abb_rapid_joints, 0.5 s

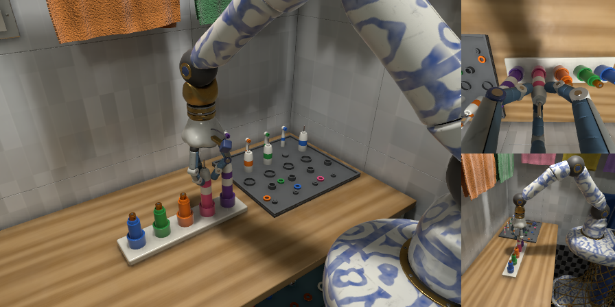R joints -21 38 -5 94 4 49 -45, 537 153 127, 0 0 -100, 50 86 0, 23, tips 0 -18 145, 18 10 146, -18 10 147. Torso joints 578. Base. Camera -53 477 567, 72 -48 -50, -56 -83 -2
MoveAbsJ [-21.5,37.5,-5.1,93.8,4.1,48.8,-45.1], vmax, fine, tool0;
g_MoveTo 23.2;
Set_thumb [0.0,-18.1,145.5];
Set_index [17.6,10.3,146.2];
Set_middle [-17.7,9.9,146.6];
Set_torso [578.1];
Set_base [0.0,0.0,0.0];

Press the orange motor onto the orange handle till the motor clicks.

MoveAbsJ [-21.5,36.3,-5.1,93.4,3.9,50.4,-44.9], vmax, fine, tool0;
g_MoveTo 37.1;
Set_thumb [0.0,-26.1,146.4];
Set_index [23.5,13.9,146.3];
Set_middle [-23.5,13.6,146.7];
Set_base [-0.1,0.0,0.0];
